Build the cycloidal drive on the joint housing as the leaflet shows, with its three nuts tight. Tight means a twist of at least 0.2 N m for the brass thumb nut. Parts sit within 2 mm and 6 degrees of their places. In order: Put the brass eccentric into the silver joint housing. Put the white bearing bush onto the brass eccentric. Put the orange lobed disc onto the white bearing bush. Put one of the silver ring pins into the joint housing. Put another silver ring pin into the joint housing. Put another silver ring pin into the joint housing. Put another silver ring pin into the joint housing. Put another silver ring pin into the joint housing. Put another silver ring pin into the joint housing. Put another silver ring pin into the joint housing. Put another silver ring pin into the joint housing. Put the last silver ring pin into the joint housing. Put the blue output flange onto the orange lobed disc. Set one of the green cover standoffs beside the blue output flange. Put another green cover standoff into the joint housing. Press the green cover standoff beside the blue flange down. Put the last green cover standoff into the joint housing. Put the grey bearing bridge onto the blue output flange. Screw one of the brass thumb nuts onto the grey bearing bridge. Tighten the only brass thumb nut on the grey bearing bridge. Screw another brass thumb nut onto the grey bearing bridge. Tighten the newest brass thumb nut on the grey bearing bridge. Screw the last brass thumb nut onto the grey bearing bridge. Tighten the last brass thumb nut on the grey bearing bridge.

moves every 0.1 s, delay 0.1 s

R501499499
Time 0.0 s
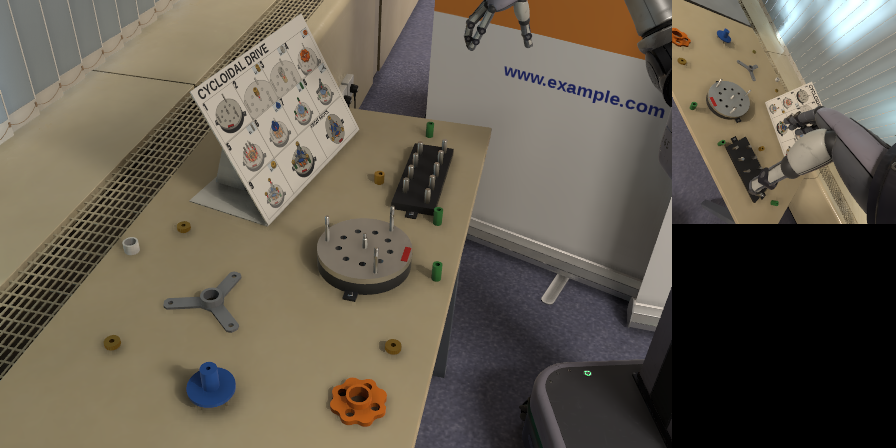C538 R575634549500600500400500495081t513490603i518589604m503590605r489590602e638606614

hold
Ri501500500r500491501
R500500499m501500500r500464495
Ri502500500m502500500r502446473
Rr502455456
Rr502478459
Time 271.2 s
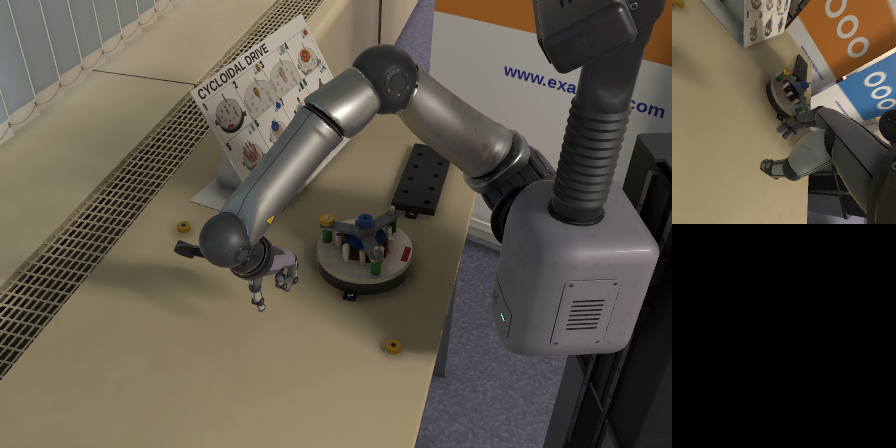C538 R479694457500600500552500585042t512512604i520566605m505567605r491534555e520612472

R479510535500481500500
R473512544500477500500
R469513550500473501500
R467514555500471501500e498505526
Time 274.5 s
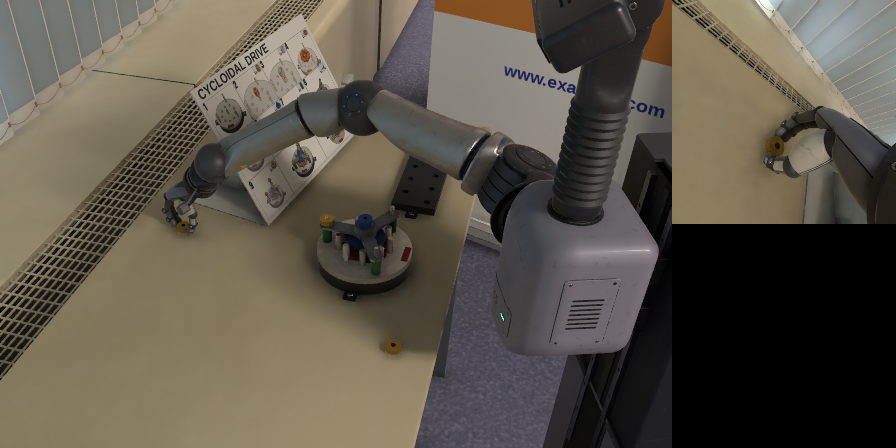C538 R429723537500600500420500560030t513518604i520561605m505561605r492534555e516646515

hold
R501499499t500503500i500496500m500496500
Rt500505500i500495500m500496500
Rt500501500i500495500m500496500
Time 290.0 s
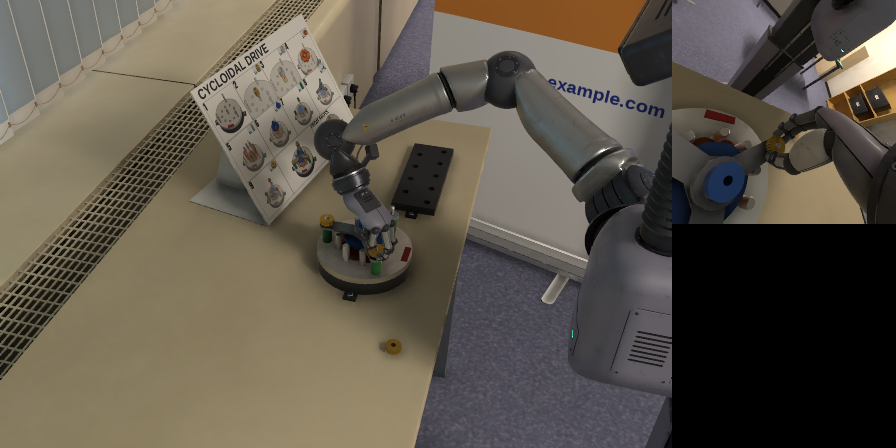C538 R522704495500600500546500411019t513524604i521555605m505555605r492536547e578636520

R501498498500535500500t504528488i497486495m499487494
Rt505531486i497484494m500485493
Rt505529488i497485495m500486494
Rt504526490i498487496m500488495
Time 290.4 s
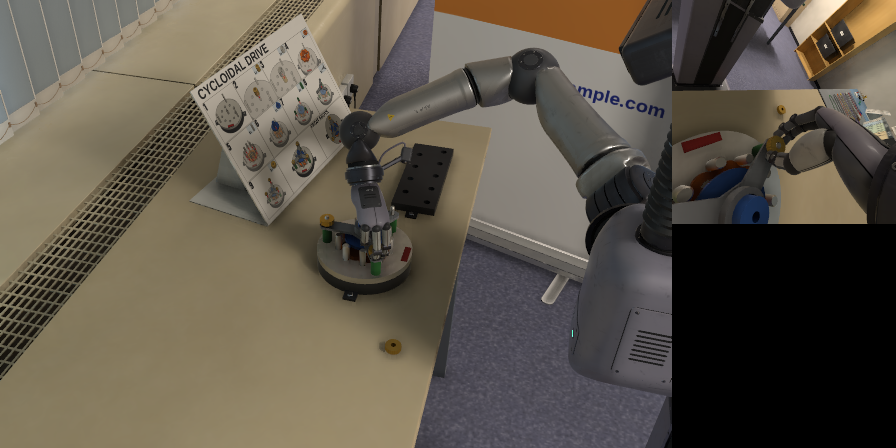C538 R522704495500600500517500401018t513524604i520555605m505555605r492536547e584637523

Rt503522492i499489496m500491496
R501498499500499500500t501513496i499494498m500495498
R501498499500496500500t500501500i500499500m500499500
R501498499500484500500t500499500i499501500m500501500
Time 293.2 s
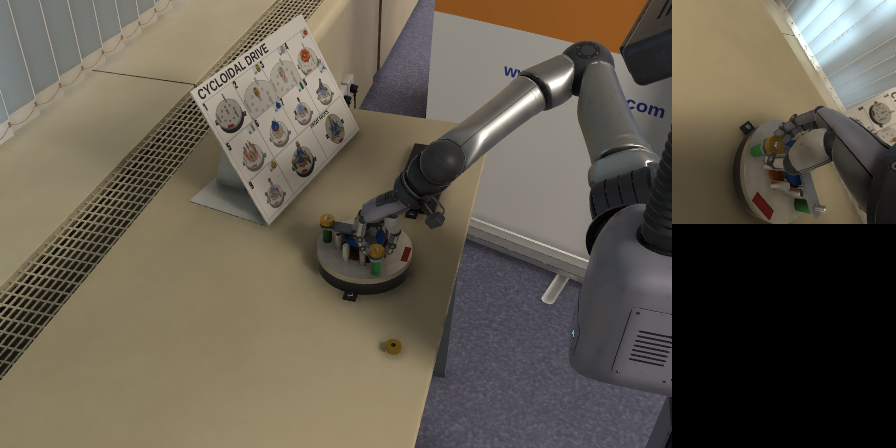C538 R522703495500600500400500504023t513521605i520557606m506557606r492534555e609637528

R500500499500513500500t500510497i499491498m500495498r500500499
R500500498500537500500t501521493i499485497m499491496r500500497
R499500498500553500500t502523492i498484496m499488495
R499499499500562500500t504525490i498484495m499486494
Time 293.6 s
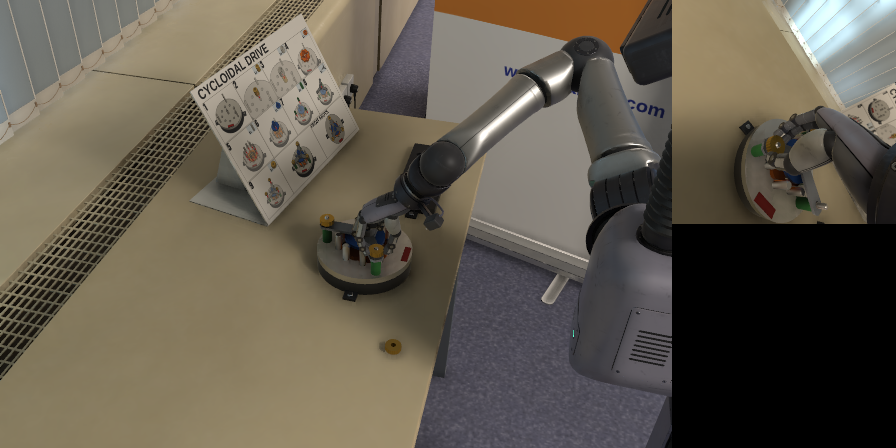C538 R522704495501600500406501535020t511523604i521555606m505556605r492534553e602631526

R500499500501566500500t506528488i497484494m500485493r500500498e443475474
R500499500501567501500t506531486i497482493m500485493r500500498
R500499499501567501500r500500498
R500499499501567501500i497483494m499486494r500500498
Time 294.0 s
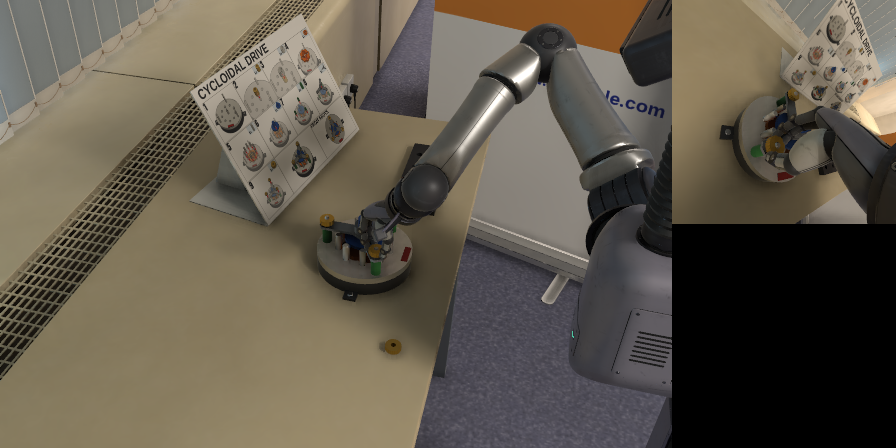C538 R522704495500600500471500596018t512523604i521554605m506555605r492534551e582624516

R500499499501568500500t505529487i497484494m499487494r500500498
R500499499500568500500t505527489i497486495m499488495r500500498
R500499499500568500500t505525490m499489496r500501498
R500499500500567500500t505524491i497487496m499490496
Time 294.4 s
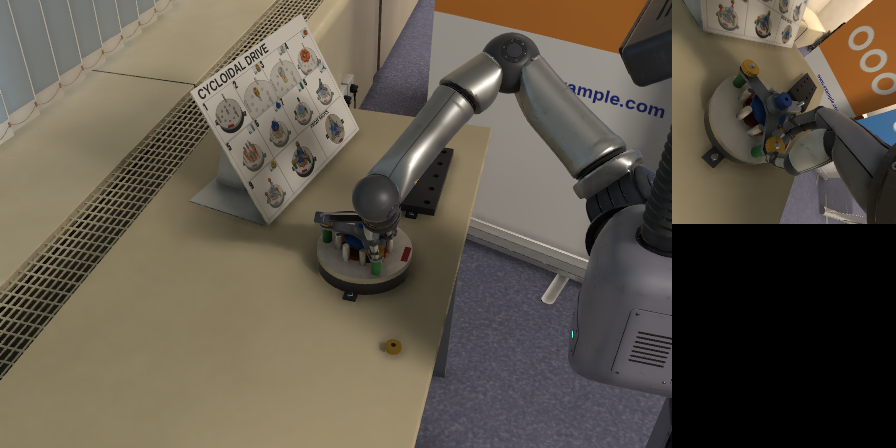C538 R522704495500600500543500590018t512523604i521554605m505555605r492534549e569625507

R500499500500567500500t506523491
R501499499500567500500i497488496r500501499
R501499499500567500500t505522492m500491496
R501499500500567500500
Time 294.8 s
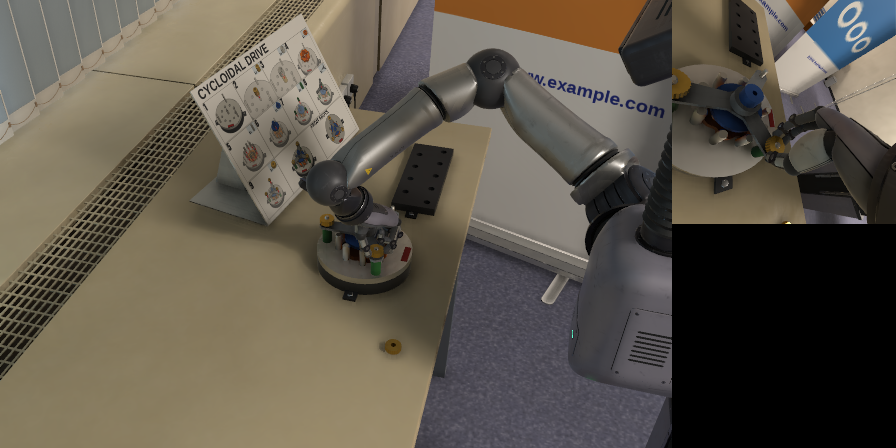C538 R522704495500600500596500528019t513523604i521555606m505554605r492535547e564630506

R501499500500567500500e509515517
R501499500500567500500
R501499500500567500500
R501499500500567500500t504523491i497487495r500501500
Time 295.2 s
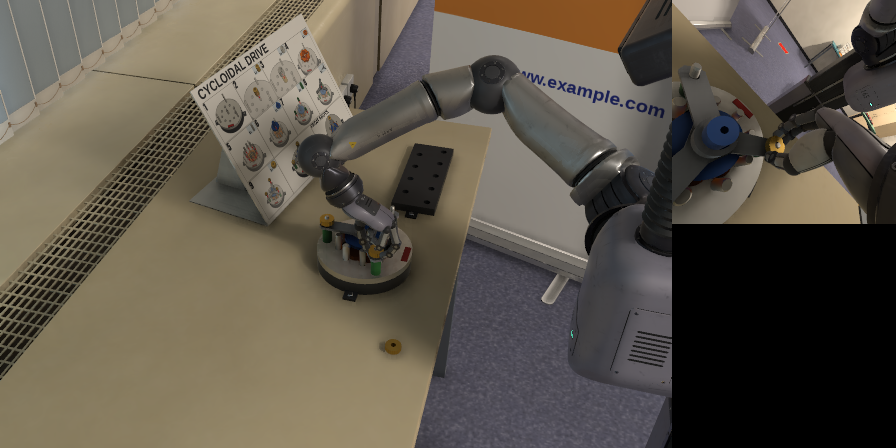C538 R522704495500600500586500448019t513523604i520554606m505555605r492536547e568634513

R501499499500567501500e542508531
R501499499500566501500t505524491i498486495m500490496e549512533
R501499499500549501500t505527488i498484494m500488495
R501499499500527500500t505529487i498483494
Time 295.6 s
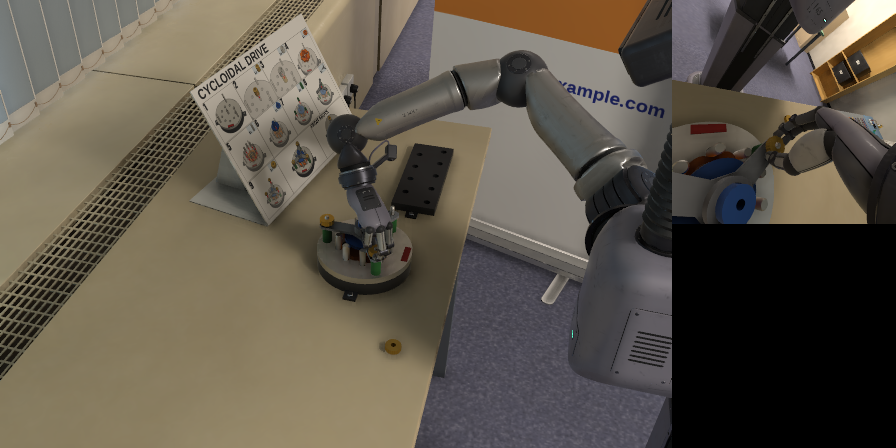C538 R522704495500600500525500403018t513523604i521554605m505555605r492537547e583637523

Rm500487495
hold
hold
R501499498500496501500t504524491i497486495m499490496
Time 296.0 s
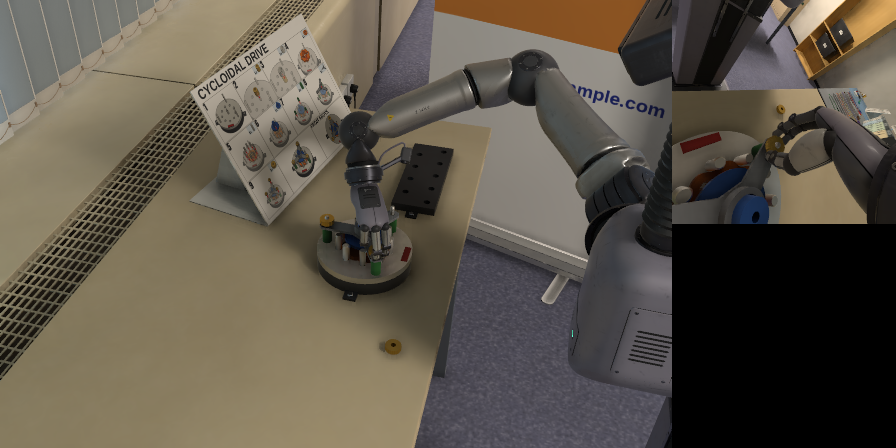C538 R522704495500600500517500401018t513524604i521554605m506555605r492537547e584637523

R501499498500490501500t501510497i498494498m500495498
R501499499500472501500t500499500i500501500m500501500
R501499499501453500500t500498500i500502500m501502500
R501499499501440500500t500497500i500503500m500503500
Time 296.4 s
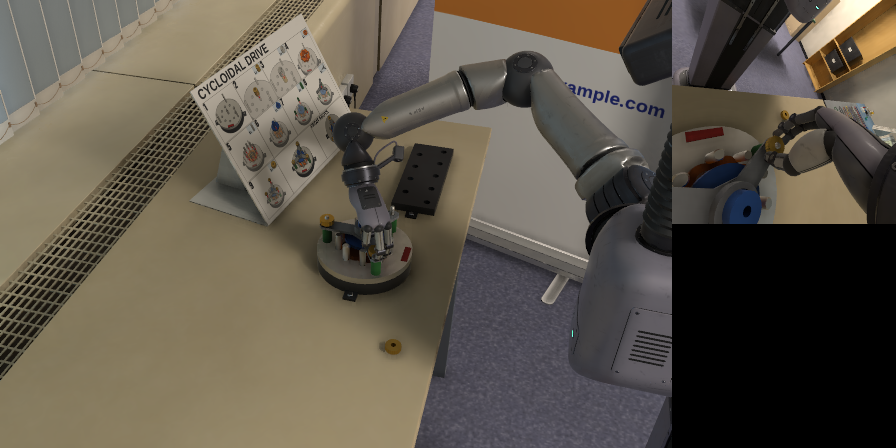C538 R522704495500600500553500415023t514521604i521556605m506557605r492537547e578638521

R500499499500436500500t500497500i500504500m500504500
R500499498500435500500t499494500i500506500m500507500r500499503
R500499498500435500500t499495500i499505500m500505500r500499504
R501499498500435500500t499497500m500502500r500499504
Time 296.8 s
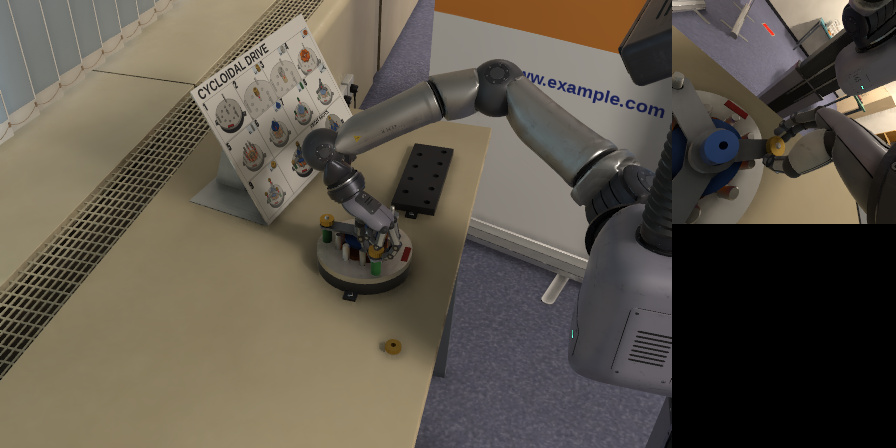C538 R522704495499600499595500470033t513516604i521561605m505563605r492536549e567637513

R500499499501435500500r500499504e489485483
R500499499501435500500r500499504
R500499499501435500500
R501499499500435499500r500499502
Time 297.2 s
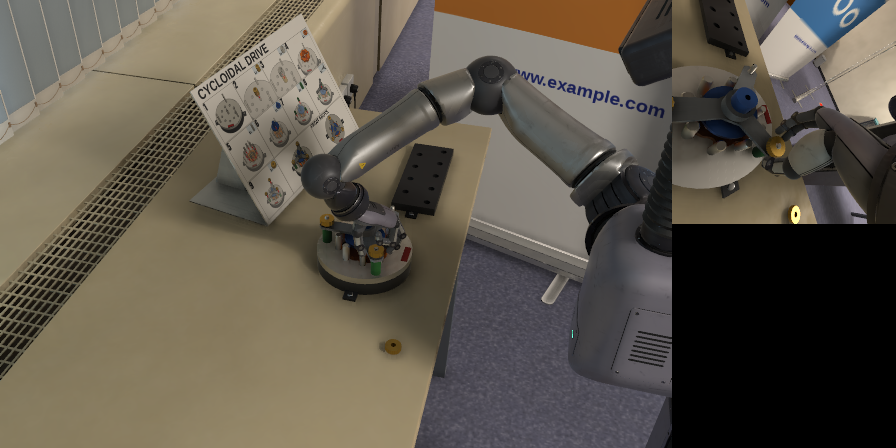C538 R522704495500600500587500549034t513515604i520563605m505562605r492534554e565632508

R501498499500435499500
R501499499500435500500
R501499498500436500500r500500501
R501499498500436500500
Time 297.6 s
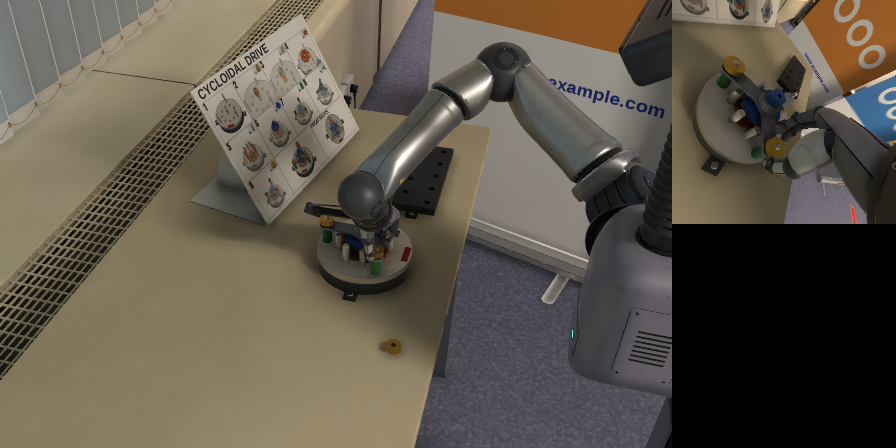C538 R522704495501600500525500597034t513515604i520563605m505562605r492534555e571627511

R500499499500435500500
R500499499500435500500
R501499499500435501500
R501499498500435501500
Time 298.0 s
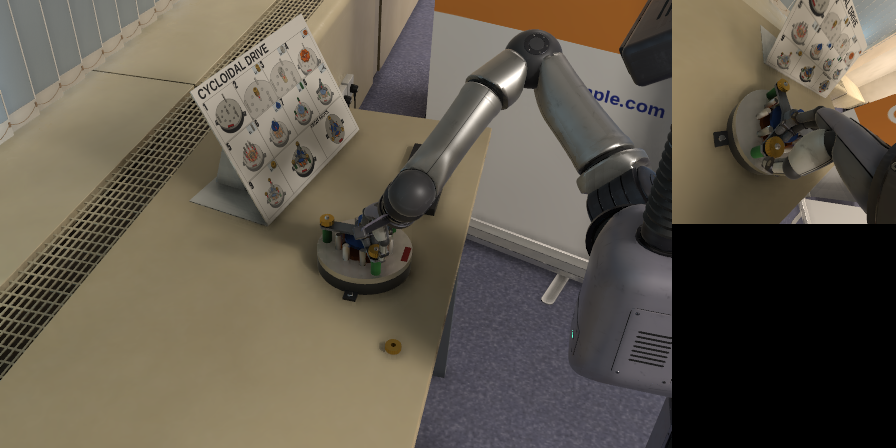C538 R522704495501600500447501585034t513515604i520563605m505562605r492534556e587627520

R501499498500435500500t500504500i500495500m500496500
R500499498501436500500t500511500i500490500m500490500
R500499499501439501500t501509499i499495499m500496499r500500499
R499499499500453501500t500504500i499498500m500496500r500500499
